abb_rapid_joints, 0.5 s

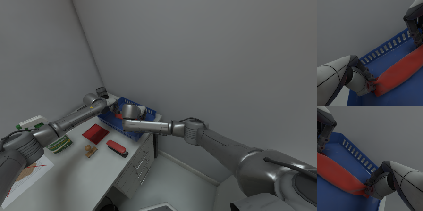R joints 52 12 -67 78 11 -94 99, 693 2 781, 6 -4 -100, 87 -49 7, 0, tips 17 42 135, 27 56 136, 6 54 134, -11 51 132. L joints 54 38 -63 73 57 -39 15, 796 173 781, 6 -4 -100, -84 54 -7, 0, tips 16 -37 135, 25 -53 135, 4 -55 137, -11 -52 132. Torso joints 708. Base. Head -11 43. Camera 138 -15 1411, 71 -15 -68, -20 -98 0
T_ROB_R: MoveAbsJ [52.1,11.8,-66.5,78.3,11.2,-94.3,99.1], vmax, fine, tool0;
T_ROB_R: g_MoveTo 0.0;
T_ROB_R: Set_thumb [17.2,42.4,134.6];
T_ROB_R: Set_index [26.8,55.8,136.2];
T_ROB_R: Set_middle [6.0,54.5,134.2];
T_ROB_R: Set_ring [-11.1,51.2,131.6];
T_ROB_L: MoveAbsJ [54.1,38.1,-62.5,72.9,57.0,-38.8,15.1], vmax, fine, tool0;
T_ROB_L: g_MoveTo 0.3;
T_ROB_L: Set_thumb [16.2,-37.2,135.3];
T_ROB_L: Set_index [25.2,-52.7,135.3];
T_ROB_L: Set_middle [4.4,-54.8,136.8];
T_ROB_L: Set_ring [-11.0,-51.6,131.6];
Set_torso [707.6];
Set_base [0.0,0.0,0.0];
Set_head [-11.5,42.9];

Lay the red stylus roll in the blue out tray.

T_ROB_R: MoveAbsJ [51.4,11.4,-67.0,77.6,10.5,-93.6,99.6], vmax, fine, tool0;
T_ROB_R: Set_thumb [20.8,72.4,120.8];
T_ROB_R: Set_index [20.7,36.0,126.9];
T_ROB_R: Set_middle [5.7,47.5,130.5];
T_ROB_R: Set_ring [-11.1,52.0,131.6];
T_ROB_L: MoveAbsJ [53.3,37.9,-62.6,72.6,56.5,-38.1,14.8], vmax, fine, tool0;
T_ROB_L: g_MoveTo 0.0;
T_ROB_L: Set_thumb [20.3,-71.4,120.3];
T_ROB_L: Set_index [20.0,-35.9,126.9];
T_ROB_L: Set_middle [5.3,-42.6,130.6];
Set_base [0.0,-0.1,0.0];
